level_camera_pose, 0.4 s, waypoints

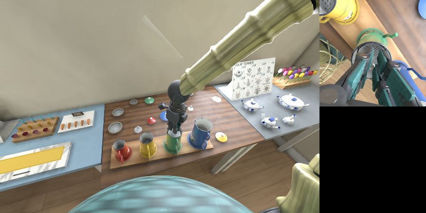R 72 507 351, 0 100 0, 68 0 73, 11. Base. Camera 1489, 0 71 70, 100 0 0
R518627338500600500568500573011 B500500500

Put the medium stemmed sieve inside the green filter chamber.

R518635338500600500568499573008
